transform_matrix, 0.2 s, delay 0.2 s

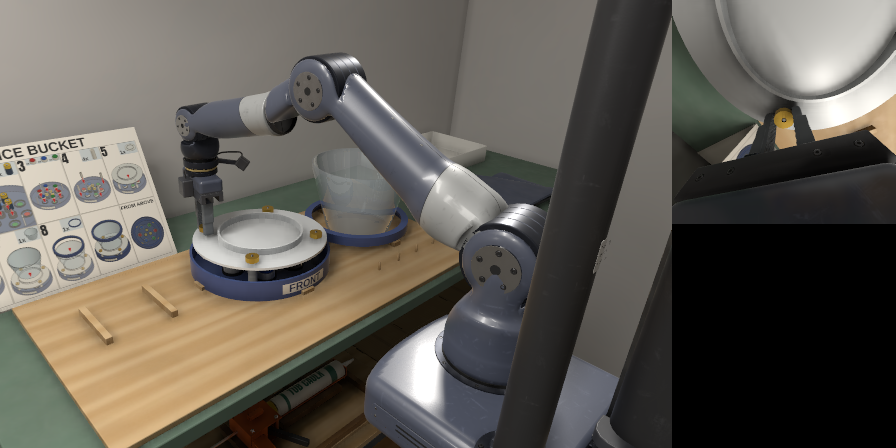R 694 96 97, 0 0 -100, -98 20 1, 26. Base. Camera -206 607 583, 64 -64 -42, -69 -72 4
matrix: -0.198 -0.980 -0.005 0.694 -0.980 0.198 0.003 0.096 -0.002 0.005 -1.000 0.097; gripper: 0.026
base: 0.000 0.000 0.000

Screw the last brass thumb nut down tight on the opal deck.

matrix: -0.859 -0.511 -0.012 0.694 -0.511 0.859 0.006 0.095 0.008 0.011 -1.000 0.097; gripper: 0.000
